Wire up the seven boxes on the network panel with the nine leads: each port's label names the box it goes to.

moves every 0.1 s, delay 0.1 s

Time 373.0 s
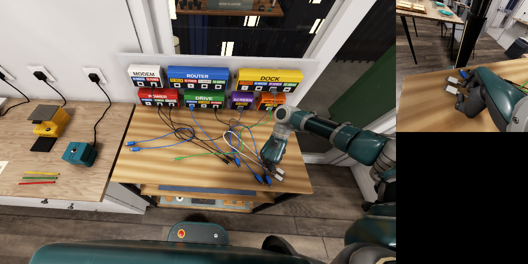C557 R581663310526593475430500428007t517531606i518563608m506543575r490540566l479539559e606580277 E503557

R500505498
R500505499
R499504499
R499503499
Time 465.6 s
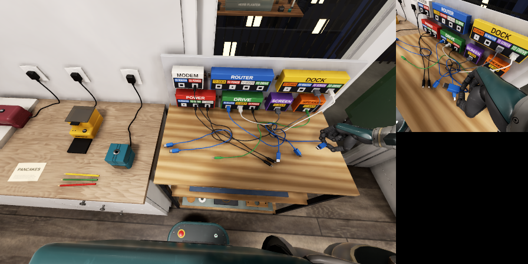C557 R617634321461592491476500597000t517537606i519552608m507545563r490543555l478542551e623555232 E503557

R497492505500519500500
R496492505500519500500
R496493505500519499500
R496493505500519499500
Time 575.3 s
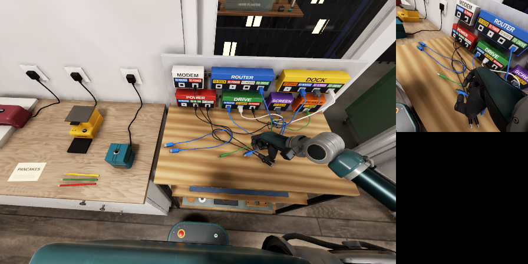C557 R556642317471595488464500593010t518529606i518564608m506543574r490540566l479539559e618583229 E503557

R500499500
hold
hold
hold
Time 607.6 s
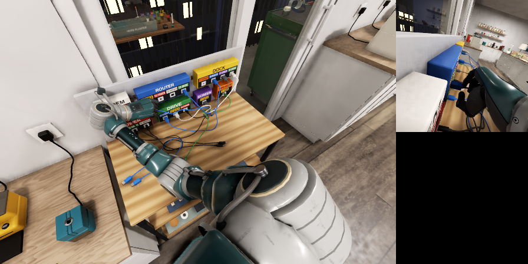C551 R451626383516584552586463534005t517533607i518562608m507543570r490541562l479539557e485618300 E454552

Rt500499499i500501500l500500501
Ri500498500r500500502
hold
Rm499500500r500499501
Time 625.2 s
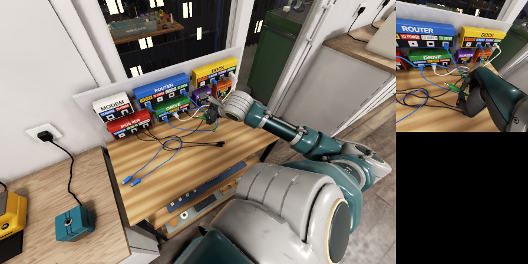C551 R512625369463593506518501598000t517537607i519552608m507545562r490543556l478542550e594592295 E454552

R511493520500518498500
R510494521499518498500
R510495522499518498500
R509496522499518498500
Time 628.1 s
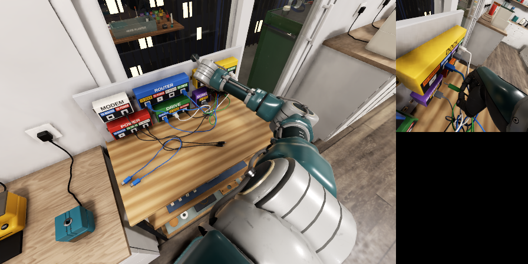C551 R519625411484596523585501553000t517537607i519552608m507545562r490543556l478542550e564589329 E454552

R490496504496504496500
R493496502497502497500
R496497501
hold
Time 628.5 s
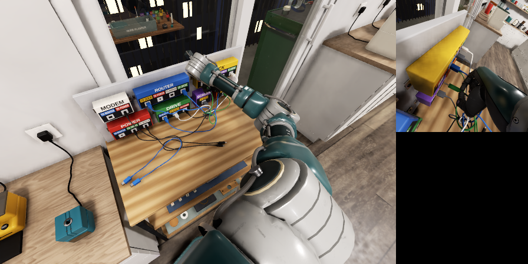C551 R517624413489598519587500549000t517537607i519552608m507545562r490543556l478542550e558590332 E454552

hold
hold
hold
R499499499
R498499500
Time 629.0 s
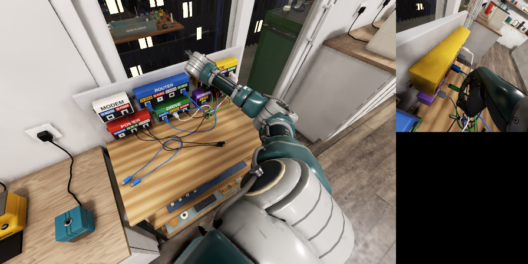C551 R516624413489598519587500549000t517537607i519552608m507545562r490543556l478542550e557590332 E454552

R498499501
R498499501
R499498501
R499498500
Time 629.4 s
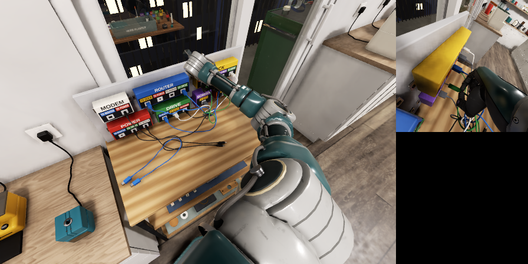C551 R515624414489598519587500549000t517537607i519552608m507545562r490543556l478542550e556591333 E454552

R499499500
R498499500
R498499501
hold
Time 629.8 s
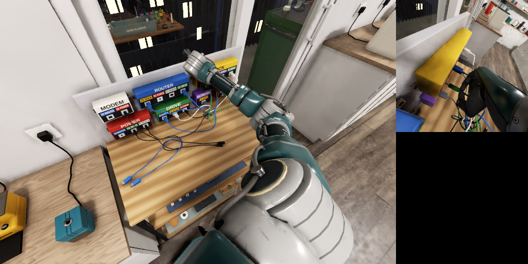C551 R515624415489598519587500549000t517537607i519552608m507545562r490543556l478542550e555591333 E454552

R499499500
R499499500t501510494i502491494m500500501l500499501
R499499500t501512493i502489493
Rt502513493i503488492
Rt502515492i503487491
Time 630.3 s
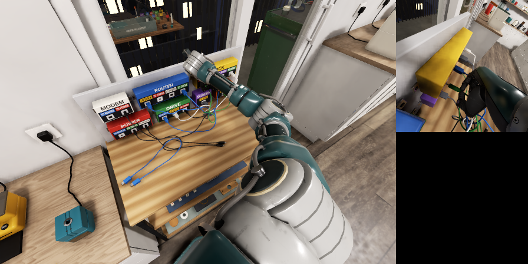C551 R515624416489598519587500549000t517537607i519552608m507545563r490543556l478542551e554591334 E454552

Rt502516490i503485489
Rt503517490
R499498500t503521486i504481485
R498498501t504522485i505480484
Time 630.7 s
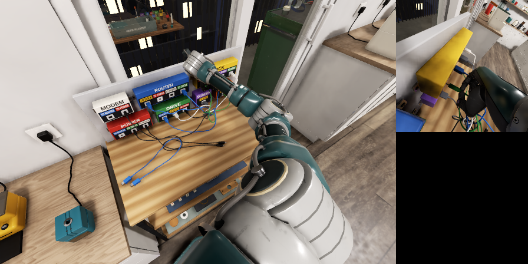C551 R515624416489598519587500549000t517538607i519552608m507545563r490543556l478541551e554591334 E454552

R497498502
R497498502
R497497503
R496497504
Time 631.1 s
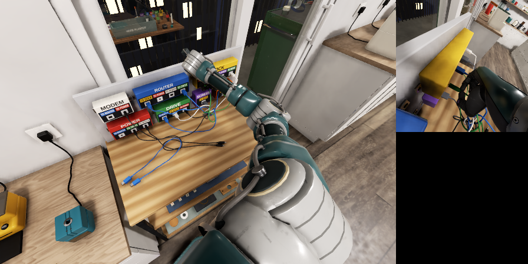C551 R514624417489598519587500549000t517538607i519552608m507545563r490543556l478541551e553591334 E454552

R495498505501501500500
R494498506
R494498506501501501500
R493498507
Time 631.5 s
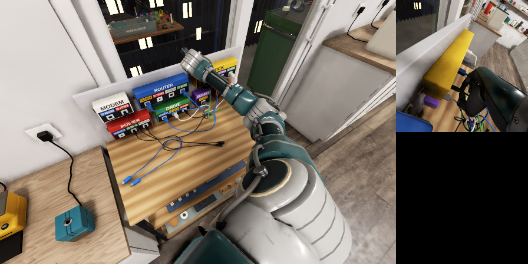C551 R513624419490598519588500547000t516538607i519552609m507545563r490543556l478541551e549591336 E454552

R493499508
R493499508501500500500
hold
R493499508501500501500
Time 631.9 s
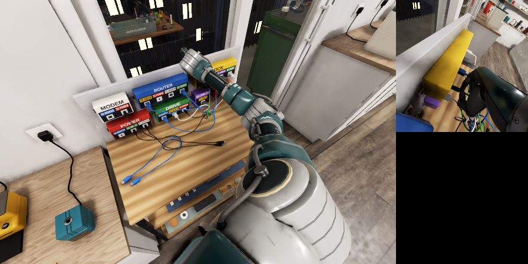C551 R512624420490598519588500547000t515538607i519552609m507545563r490543556l478541551e548591337 E454552

hold
hold
R494498506t505519487i505482486
R495498503t504517489i504483488
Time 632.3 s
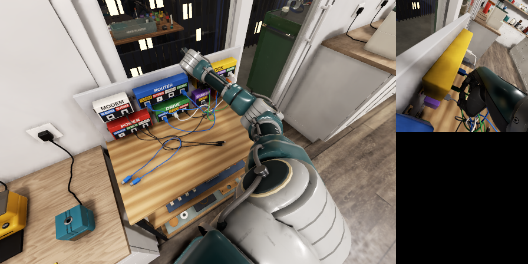C551 R512624420490598520589500546000t515538607i519552609m507545563r490543556l478541551e548592337 E454552

R496498501t504516490i504484489
R497498499t504515491i503485490
R498498497t504514492i503486491
R499498495
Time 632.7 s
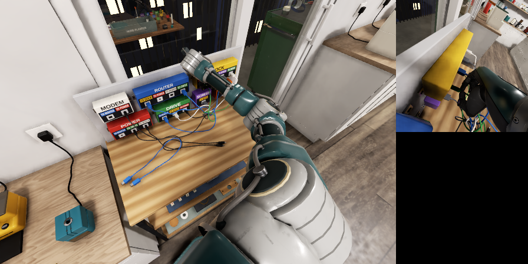C551 R513624418489597520589500546000t516538607i519552609m507545563r490543556l478541551e550591335 E454552

R499499495t503513492i503487491
hold
hold
R500498498 B500500500
hold
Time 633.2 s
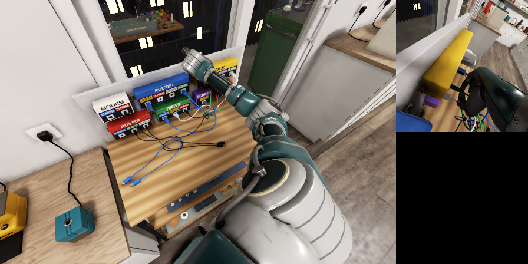C551 R514624417489597520588500547000t517538607i519552609m507545563r490543556l478541551e552591334 E454552

hold
hold
R500499498
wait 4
Rt502510494i502490493m500500501r500499501
R501498496t502503497i501499496m500499505r500498504l501500501
R501498495t501495499i499509498m500499509r500498508l501498505
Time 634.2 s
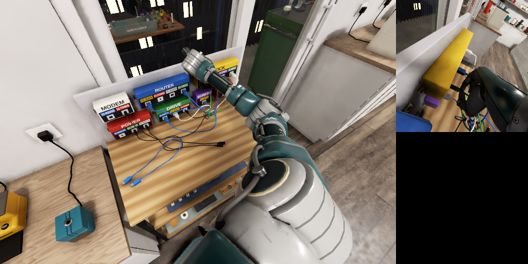C551 R514624417489597520588500547000t517538607i519553609m507545563r490543556l478541551e552591334 E454552

Rt500491501i499511499m500501507r500498508l501498508
Rt499490502i498511501m500500506
Rt500495500i499505501r500500502
Rt500499499r500500501
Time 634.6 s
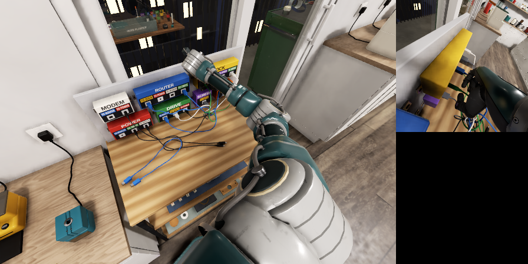C551 R514623416489597520588500547011t518529607i518565608m507544573r490540565l478539559e553591334 E454552

hold
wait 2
R500498499
R500497499
R501494495
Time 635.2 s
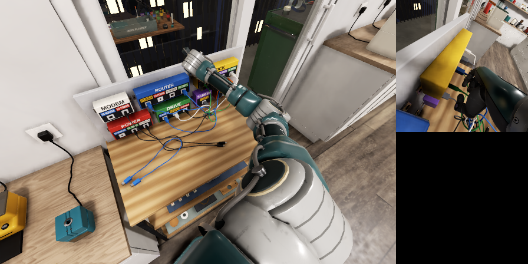C551 R514623416489597520588500547011t518529606i518565608m507544574r490540566l479539559e553591334 E454552

R503489489
R504485477500499500500
R502485464501496500500
R497488457501491501500
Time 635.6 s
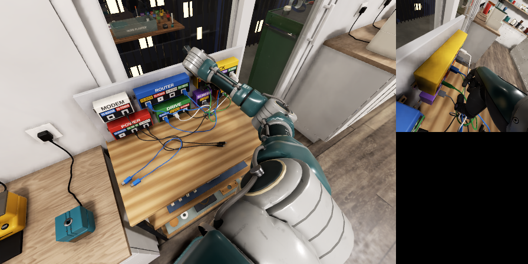C551 R515619409489597520588500548011t518529606i518565608m507544574r490540566l479539559e557590332 E454552

R492493456502486501500
R488498457502483502500e531489487
R484501458502482502500e528487488
R482503459501482502500
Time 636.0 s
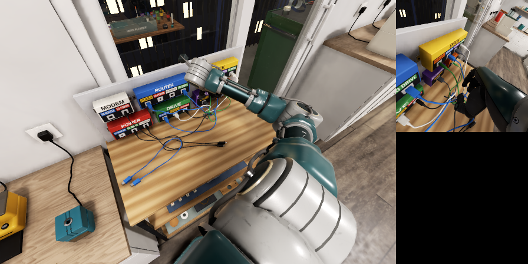C551 R510616392483596521576500565011t518529606i518565608m507544574r490540566l479539559e570587327 E454552

R481505461501482503500
R479506462501482503500
R478507463502482503500
R476508464501481503500e510496493
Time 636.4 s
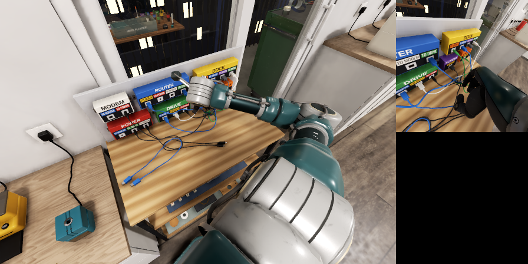C551 R500619373473595517552500585011t518529606i518565608m507544574r490540566l479539559e579584322 E454552

R475509465501481503500e508498494
R474510466501482503500e504503495
R474511466501482503500e501507495
R473512468501482503500e500509495
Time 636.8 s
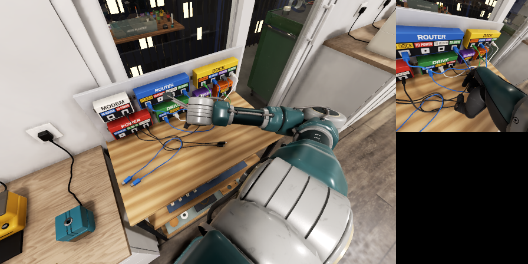C551 R490623360467594511530500595011t518529606i518565608m507544574r490540566l479539559e580584320 E454552

R472513469500482503500e498511496
R471513470500482504500
R471514471500482504500
R470515472500482503500
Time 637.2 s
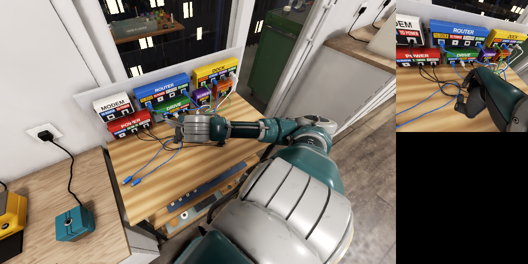C551 R477629347461592501503500600011t518529606i518565608m507544574r490540566l479539559e579590318 E454552

R470517473500482503500
R470518474499482503500
R470520475499482503500
R469521478499482504500
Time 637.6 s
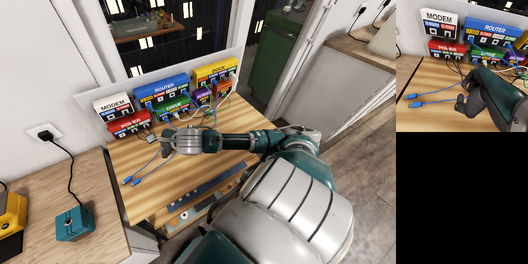C551 R464637336459590489476500597011t518529606i518565608m507544574r490540566l479539559e574599316 E454552

R470523480499482504500
R471525482499482503500e486510502
R473528485499483503500e485508504
R478528489498485502500
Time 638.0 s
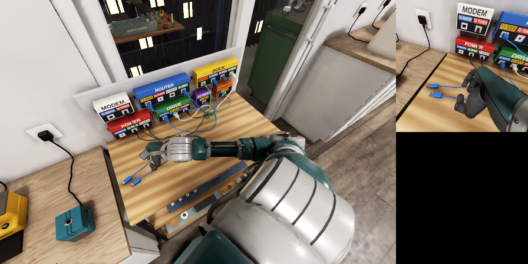C551 R449649327459588475448500585011t518529606i518565608m507544574r490540566l479539559e565607316 E454552

R483527493498488502500
R488523496499492502500
R493518498500495501500
R497513499
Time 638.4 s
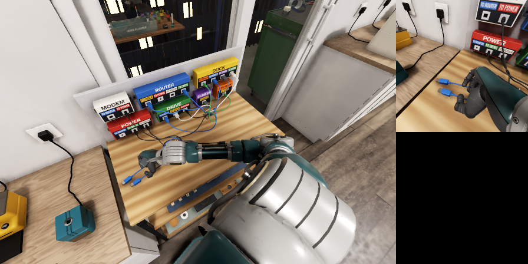C551 R444659325461587468437500578011t518529606i518565608m507544574r490540566l479539559e561610317 E454552

R499509499
R499505499500500500500
hold
R500500499
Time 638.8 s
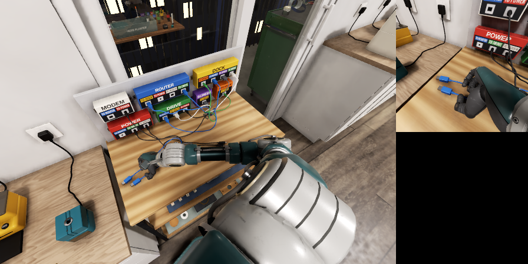C551 R443662325462587468436500577011t518529606i518565608m507544574r490540566l479539559e560611316 E454552

R500500499
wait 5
R499499499
hold
hold
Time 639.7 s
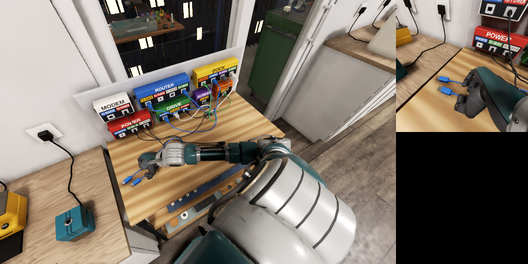C551 R443662325462587468436500577011t518529606i518565608m507544574r490540566l479539559e559611316 E454552

Ri500499500
R499500497t500501500
R498500495t500504499i500496499m500500499r500500499l500500499
R497501494t500502500i500497500m500500501r500500501l501500500
R497501495t500502499i500497499m499500500r500501500
